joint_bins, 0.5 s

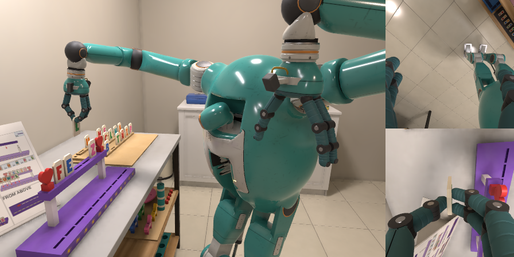R joints 87 84 -67 93 94 -93 -108, 488 -403 251, 9 -8 -99, -73 67 -12, 2, tips 0 -10 145, 12 9 146, -12 8 147. L joints 113 112 -78 131 -60 99 -45, 272 354 325, 0 0 -100, 0 -100 0, 126, tips 0 75 145, 12 -74 147, -12 -74 147. Torso joints 480. Base. Camera 687 643 488, -54 -79 -27, -83 56 0

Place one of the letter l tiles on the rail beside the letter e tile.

136 101 130 122 129 119 149 0 128 128 128 128 128 128 128 128 128 128 128 128 128 128 128 128 255 128 128 128 128 128 128 128 128 128 128 128 128 128
